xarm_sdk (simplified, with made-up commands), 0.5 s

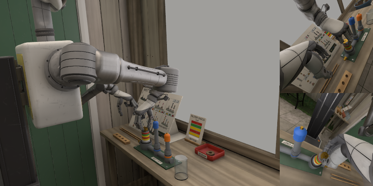R 520 116 131, 1 -1 -100, -99 14 -1, 22, tips 16 32 134, 26 70 135, 7 70 134, -11 47 60. L 498 266 182, 5 -3 -100, -87 50 -5, 59, tips 12 -13 134, 26 -88 135, 7 -88 136, -11 -44 71. Base. Camera -110 -901 585, 50 84 -21, 85 -53 -7
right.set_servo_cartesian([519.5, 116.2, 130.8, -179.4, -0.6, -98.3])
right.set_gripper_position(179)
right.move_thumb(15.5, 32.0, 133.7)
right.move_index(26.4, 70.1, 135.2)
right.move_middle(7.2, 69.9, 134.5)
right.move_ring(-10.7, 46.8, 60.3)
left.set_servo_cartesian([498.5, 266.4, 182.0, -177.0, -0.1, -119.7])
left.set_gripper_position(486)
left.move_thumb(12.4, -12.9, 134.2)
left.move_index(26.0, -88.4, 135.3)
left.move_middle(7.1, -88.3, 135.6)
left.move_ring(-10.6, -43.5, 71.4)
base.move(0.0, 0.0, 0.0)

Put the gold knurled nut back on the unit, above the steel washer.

right.set_servo_cartesian([519.3, 115.0, 129.8, -179.5, 0.1, -161.9])
right.set_gripper_position(59)
right.move_thumb(15.6, 46.2, 129.5)
right.move_index(24.9, 62.5, 133.2)
right.move_middle(6.8, 63.3, 132.1)
right.move_ring(-10.7, 46.9, 60.3)
left.set_servo_cartesian([498.3, 265.9, 182.1, -177.0, 0.0, -119.7])
left.move_thumb(12.7, -12.6, 134.2)
left.move_index(26.0, -88.6, 135.3)
left.move_middle(7.1, -88.5, 135.6)
left.move_ring(-10.6, -43.3, 70.8)
